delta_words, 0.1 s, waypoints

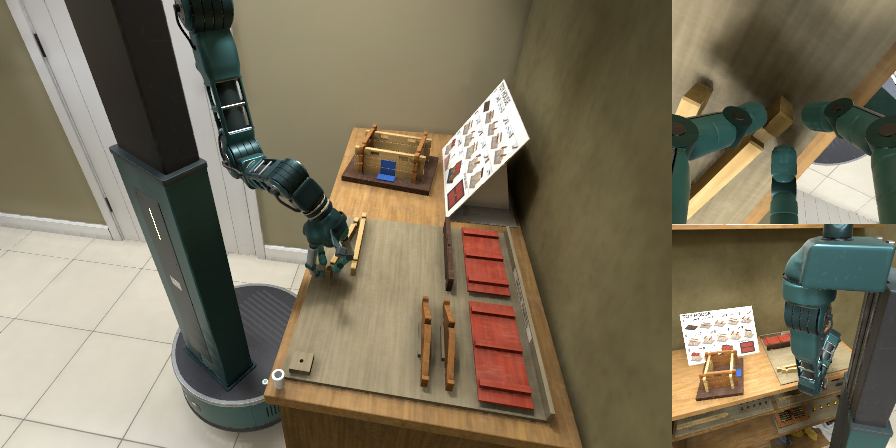R -23 663 677, 0 100 -1, -99 0 15, 27, tips 0 -22 153, 19 11 152, -19 11 153. Base. Camera 704, 0 62 78, 100 0 0

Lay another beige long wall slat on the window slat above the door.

R right 4 up 15 away 10 tipaway 0 open 1t500500500i500500500m500500500
